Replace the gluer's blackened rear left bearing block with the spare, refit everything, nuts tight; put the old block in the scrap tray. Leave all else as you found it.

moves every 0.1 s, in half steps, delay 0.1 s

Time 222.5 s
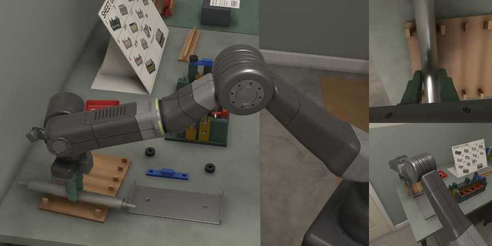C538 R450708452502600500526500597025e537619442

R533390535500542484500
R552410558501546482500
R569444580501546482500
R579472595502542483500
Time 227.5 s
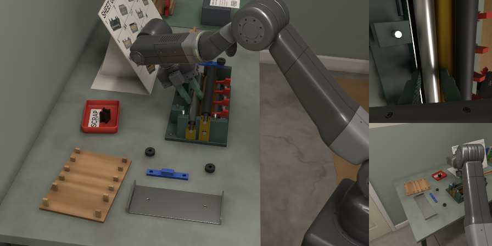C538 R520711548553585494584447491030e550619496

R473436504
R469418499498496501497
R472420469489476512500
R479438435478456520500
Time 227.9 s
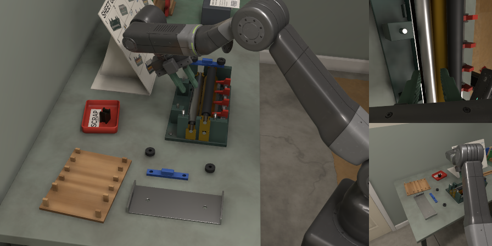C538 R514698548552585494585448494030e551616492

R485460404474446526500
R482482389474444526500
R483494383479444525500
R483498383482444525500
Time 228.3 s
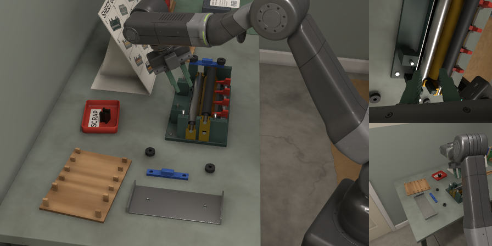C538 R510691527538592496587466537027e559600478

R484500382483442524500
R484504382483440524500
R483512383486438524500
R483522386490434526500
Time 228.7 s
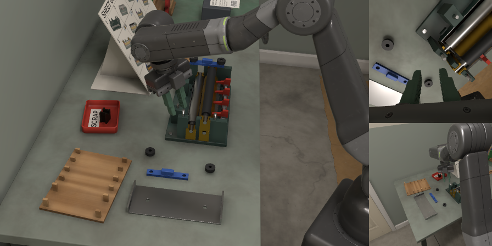C538 R506692499520598498562489578027e568591464

R483540396491430528500
R485556412494428528500
R492558445498444522500
R497546474498464514500
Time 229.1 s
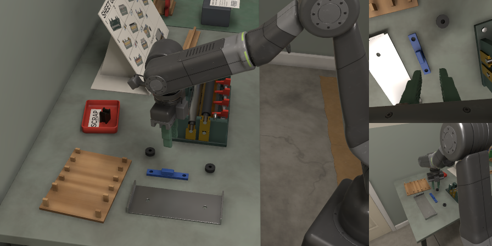C538 R503702481504600500522499598027e571588455

R501526494501482507500
R502508499500494503500
R503500500
hold
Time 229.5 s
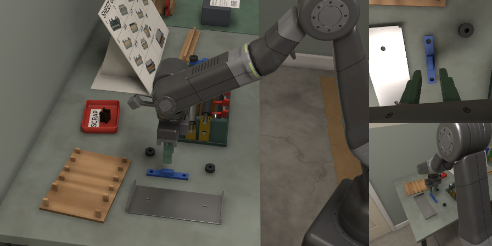C538 R503706479500600500510500599027e570588455

hold
hold
R503514500
R503534500
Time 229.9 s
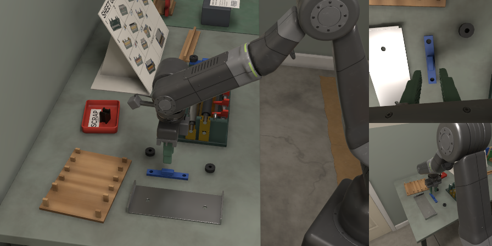C538 R503708479500600500511500599027e569589455

R501550502
R501552502
R503544500
R503530500
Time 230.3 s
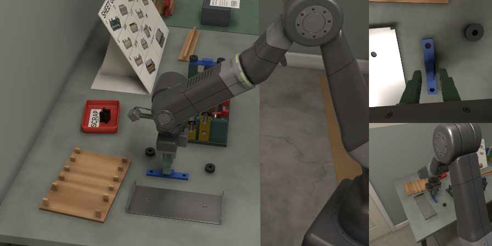C538 R503719479500600500511500599027e563593456

R503514500
R503504500
hold
R503498500502500499473
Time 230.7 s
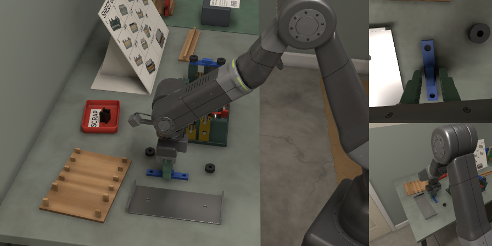C538 R503720479500600500511500599027e562594456

hold
hold
hold
hold
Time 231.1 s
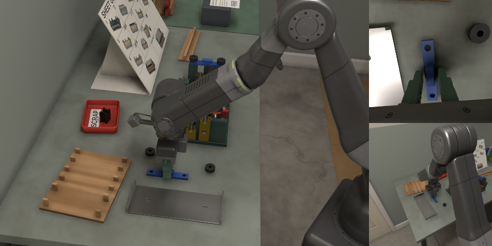C538 R503720479501600500511500599011e562594456

hold
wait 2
R503478500
R505454503
R511424517
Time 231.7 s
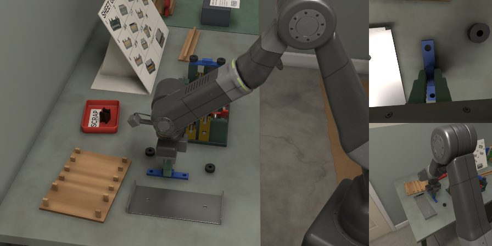C538 R503717480501600500511500599011e564592456

R519406531
R531406552
R542420569
R551436582
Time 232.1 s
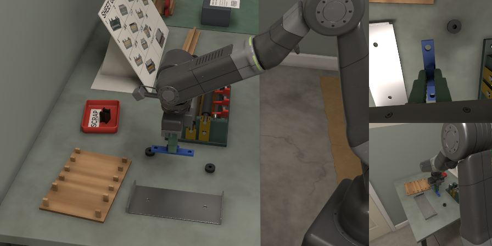C538 R507699488500600500511500599011e577584459

R554448590500502500500
R555460591
R553472588
R540494566
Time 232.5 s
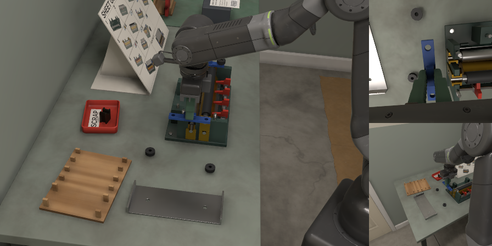C538 R518689507500600500512500599011e585582465

R524512540
R511514517
R505504506
hold
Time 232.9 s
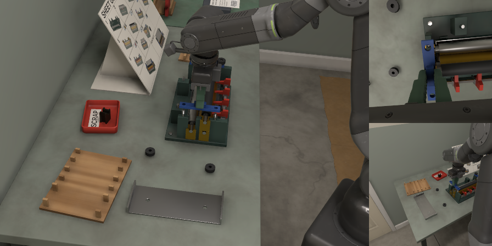C538 R522691514500600500512500599011e585582467

hold
R503510500
R503520500501498502500
R503524500
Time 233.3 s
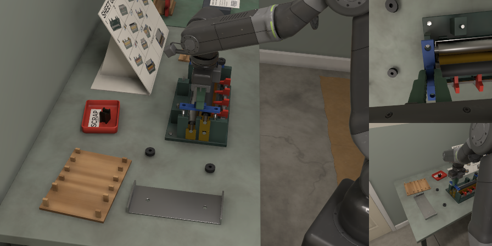C538 R522694514500600501511499599011e584583468

R504522499
R503522500
R503518500
R503510500
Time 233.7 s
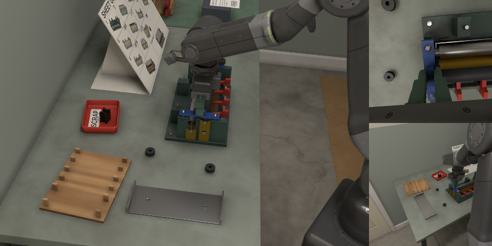C538 R522698514500600501511499599011e582584469

hold
R502500499
hold
R503500500498500501519
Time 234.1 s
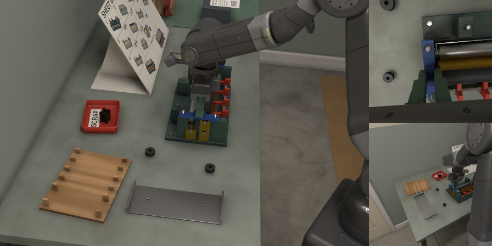C538 R522699514500600501511499599011e581584469

hold
hold
hold
hold
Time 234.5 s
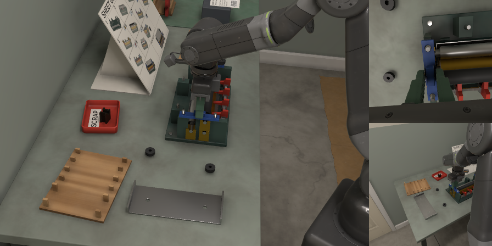C538 R522699514500600500511500599030e581584469

hold
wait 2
R502474499500494500510
R504448492500482500500
R515440457500448500500
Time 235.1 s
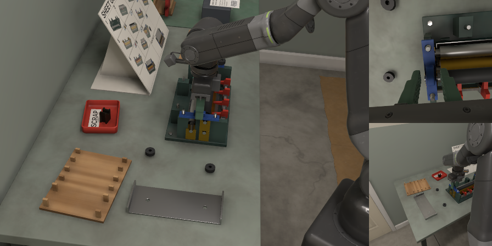C538 R522695514500600500507500600030e584582467

R526450417500416500500
R533484394500404500500
R533524391500404500500
R525570413500404500500
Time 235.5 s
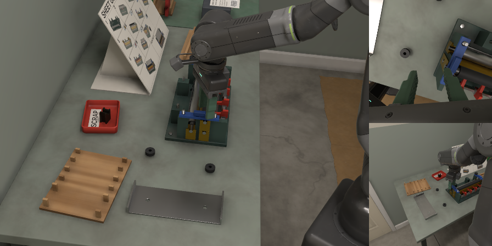C538 R528690493500600500443500582040e595577458

R519594441500408500500
R512590470500428500500
R507564489500452500500
R504534499500476500500
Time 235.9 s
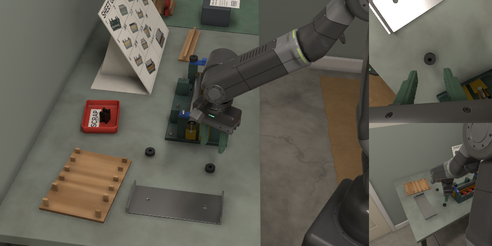C538 R531708485500600500409500542040e586580457

R503510500
hold
hold
R503514500498500501500
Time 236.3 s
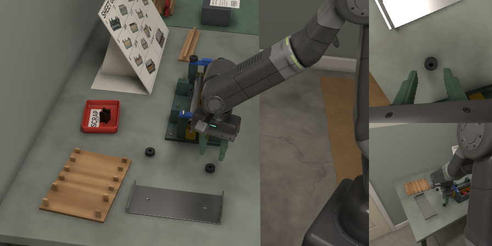C538 R531709485500600500408500539040e585581457

R500532500
R500546500
R500546500
R503540500
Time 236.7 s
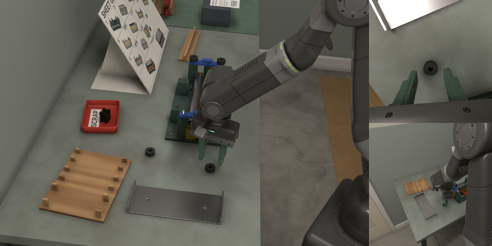C538 R530718485500600500408500538040e578584459

R503528500
R503514500
hold
hold
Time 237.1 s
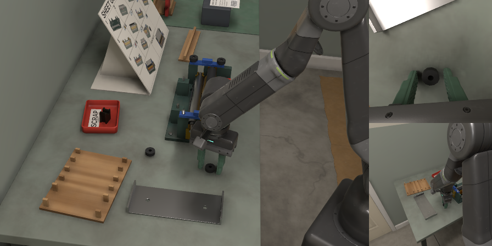C538 R530722485500600500408500538040e575586459

R503498500500500500460
hold
hold
hold
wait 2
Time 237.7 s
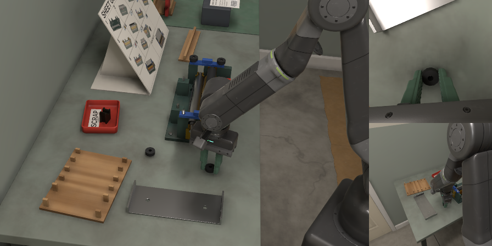C538 R530722485500600500408500538024e575586459

hold
hold
R501476502500490500500
R503446503500476500500
R505412509500450500500
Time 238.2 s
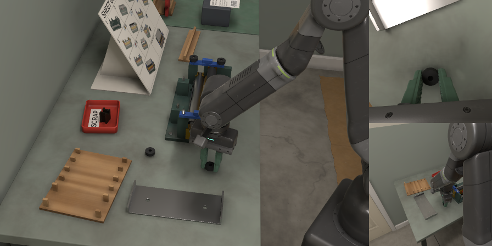C538 R530716485500600500405500531024e579583459

R505392519500426500500
R507388541500408500500
R509402565500400500500
R513436592500404500500
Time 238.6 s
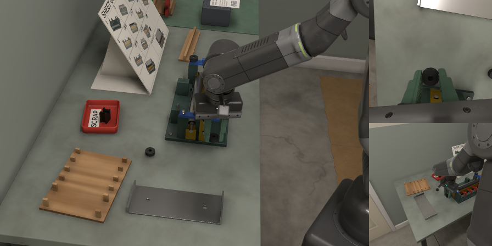C538 R531692496499600499408499460024e594578458

R514470607501414502500
R511500591501430502500
R510512561502448499500
R507510528502470499500
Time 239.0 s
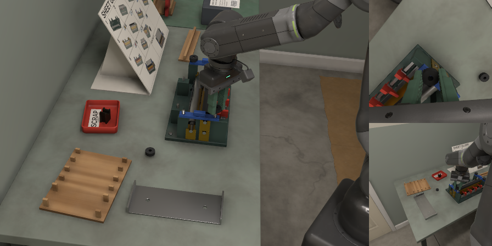C538 R533692512500600499435499424024e592579465

hold
R501500502
R501500502
hold
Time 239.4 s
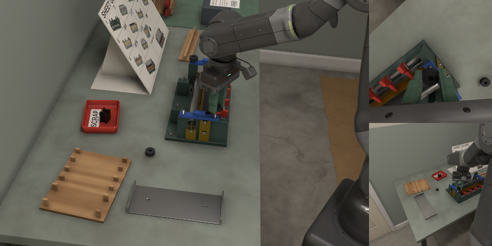C538 R533693513500600499437499422024e592579466

hold
R503508500501500502500
R503518500
R503522500
R503520500
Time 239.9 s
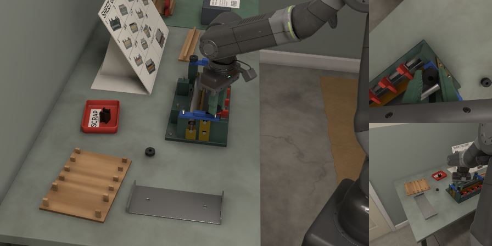C538 R533695513499600500437500422024e590580466

R503512500
hold
hold
R503500500500550500500
